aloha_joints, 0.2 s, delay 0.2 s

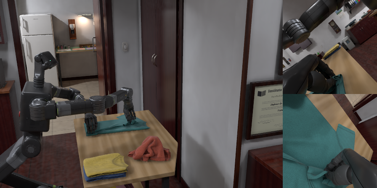R joints 97 -3 -89 42 90 -75 -51, 632 28 30, 18 -42 -89, 0 90 -43, 0, tips 13 43 124, 23 50 126, 2 49 126, -13 47 121, -27 49 110. L joints 69 46 -84 124 102 -21 -41, 339 -40 28, 0 -57 -82, 1 82 -57, 0, tips 16 -39 124, 22 -52 126, 5 -50 127, -13 -47 121, -27 -49 110. Torso joints 179. Base. Camera 210 -1874 834, 25 92 -30, 96 -27 -3
[1.196, 0.806, -1.459, 2.157, 1.779, -0.367, -0.722, 0.00, 0.016, -0.039, 0.124, 0.022, -0.052, 0.126, 0.005, -0.050, 0.127, -0.013, -0.047, 0.121, -0.027, -0.049, 0.110, 1.698, -0.051, -1.548, 0.741, 1.573, -1.304, -0.882, 0.00, 0.013, 0.043, 0.124, 0.023, 0.050, 0.126, 0.002, 0.049, 0.126, -0.013, 0.047, 0.121, -0.027, 0.049, 0.110, 0.179, 0.000, 0.000, 0.000]

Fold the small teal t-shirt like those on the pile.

[1.225, 0.779, -1.480, 2.157, 1.722, -0.351, -0.644, 0.00, 0.021, -0.078, 0.102, 0.018, -0.029, 0.114, 0.005, -0.035, 0.119, -0.012, -0.047, 0.122, -0.027, -0.049, 0.110, 1.704, -0.023, -1.541, 0.769, 1.573, -1.314, -0.882, 0.00, 0.020, 0.081, 0.101, 0.018, 0.026, 0.113, 0.005, 0.037, 0.118, -0.012, 0.047, 0.122, -0.027, 0.049, 0.110, 0.179, 0.000, 0.000, 0.000]
